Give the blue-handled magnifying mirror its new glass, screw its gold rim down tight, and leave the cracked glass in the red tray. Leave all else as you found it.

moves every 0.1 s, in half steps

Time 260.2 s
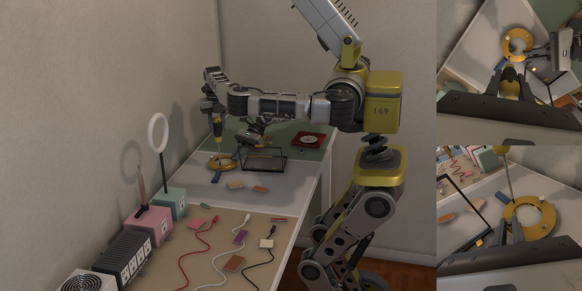C524 R498725712437549439430499571012e599694771 L485690704499600500599501513032e507637635

L498506498500606498500
L498506500500606498500
L498506500500608498500
L498506500500608500500
L498506500500606500500
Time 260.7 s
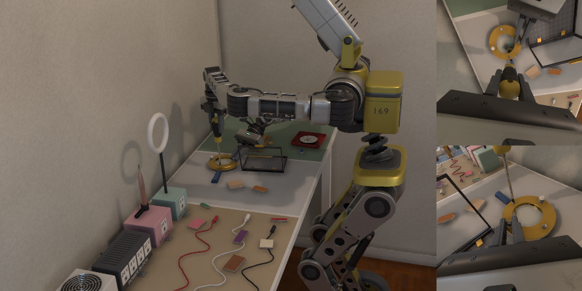C524 R498725712437549439430499571012e599694771 L484690704500600500566501425032e507638635

L498506500500606498500
L498506500498608498500
L498506500498608500500
L498506500500606500500
L498506500500606498500
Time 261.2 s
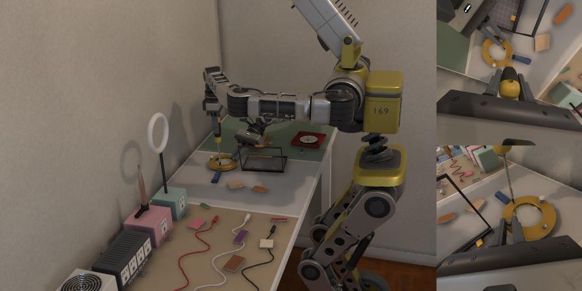C524 R498725712437549439430499571012e599694771 L484690704500600500474500403032e507638636

L498506500500598498500
L498506500500562500500
L498506500500524500500
hold
hold
